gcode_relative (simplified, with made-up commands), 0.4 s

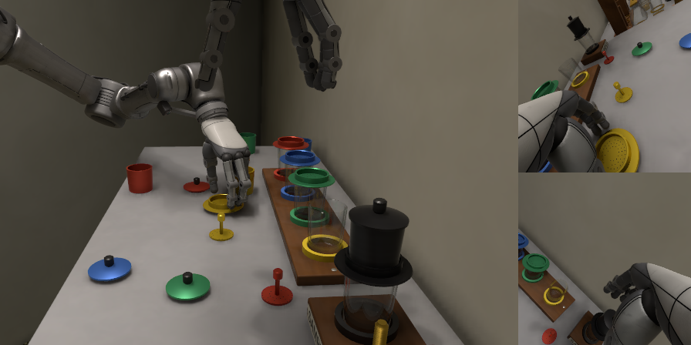R 684 -120 296, 0 0 -100, 94 34 0, 104, tips 9 -10 133, 25 112 135, 7 113 135, -11 113 131. L 598 209 31, 0 0 -100, -65 76 0, 65, tips 12 -10 134, 25 -92 136, 7 -90 135, -11 -43 71. Camera 704 -570 344, -4 95 -32, 100 5 2

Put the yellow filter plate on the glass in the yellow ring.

T2 G91 G1 X0.0 Y0.1 Z-7.0 A0.0 B0.0 C0.0 S51.9
T2 M100 (thumb) 0.8 -4.9 0.0
T2 M100 (index) 0.0 5.0 0.0
T2 M100 (middle) 0.0 6.4 0.1
